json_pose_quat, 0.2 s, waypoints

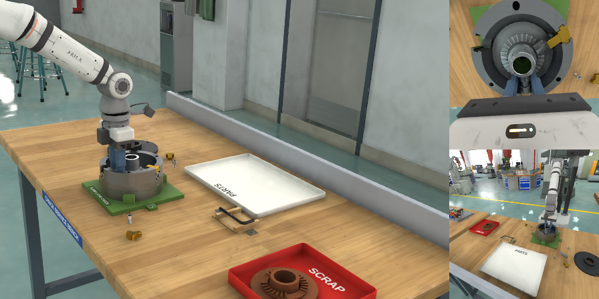R 492 78 73, 0 0 -100, 7 -100 0, 27. Camera 98 -1075 580, 49 80 -35, 86 -51 4
{"arm": {"position": [0.492, 0.078, 0.073], "rotation": [0.001, -0.999, -0.033, 0.001], "gripper": 0.027}}

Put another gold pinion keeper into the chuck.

{"arm": {"position": [0.492, 0.074, 0.104], "rotation": [-0.002, -1.000, -0.028, 0.003], "gripper": 0.024}}
